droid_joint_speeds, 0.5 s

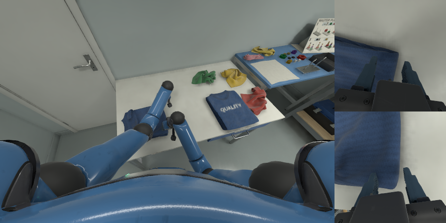R joints -29 1 116 7 -100 15, 423 4 860, 20 25 -95, 30 -93 -18, 52. L joints -23 37 63 -16 -97 37, 635 50 860, 15 24 -96, 29 -94 -18, 52. Torso joints 659. Base. Head 0 57. Camera 100 0 1572, 54 0 -84, 0 -100 0

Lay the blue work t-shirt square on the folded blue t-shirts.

[-0.03, -0.04, -0.13, -0.01, 0.18, 0.00, 0.44, -0.01, -0.03, -0.11, 0.00, 0.14, 0.05, 0.45, 0.000, 0.000, 0.000, 0.000, 0.00, 0.00]
